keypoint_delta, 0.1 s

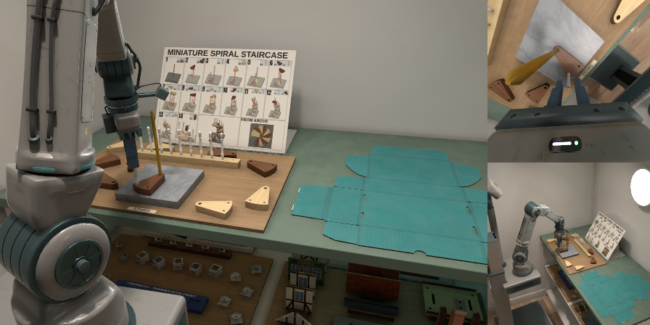R -265 401 851, 1 100 1, 40 0 -91, 23. Camera 511, -1 44 90, 100 3 0

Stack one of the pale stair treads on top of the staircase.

R500491500
